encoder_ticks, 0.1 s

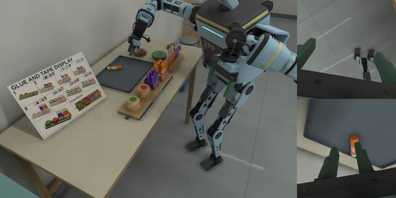R joints 133 70 -122 118 66 -77 62, 478 -415 126, 33 -27 -91, 20 96 -21, 30. L joints 127 73 -79 125 100 -102 -134, 395 341 285, 20 1 -98, -12 -99 -3, 110. Torso joints 455. Base. Camera 979 865 833, -34 -69 -64, -89 46 -3
3566,2839,659,3394,2803,1177,2749,30,3488,2878,1147,3469,3181,890,524,110,455,0,0,2048

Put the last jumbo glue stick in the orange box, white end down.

3500,2825,669,3316,2777,1284,2808,30,3488,2878,1147,3468,3181,890,523,110,456,0,0,2048
